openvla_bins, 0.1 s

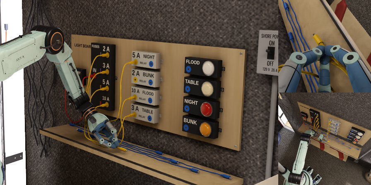R -102 213 1895, 62 74 -25, -59 66 46, 0, tips 0 -6 149, 6 4 149, -6 3 149. Base. Camera 583, 2 -98 -18

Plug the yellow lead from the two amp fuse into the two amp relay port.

127 127 128 128 128 128 0 128 128 128 128 128 128 128 128 128 128 128 128
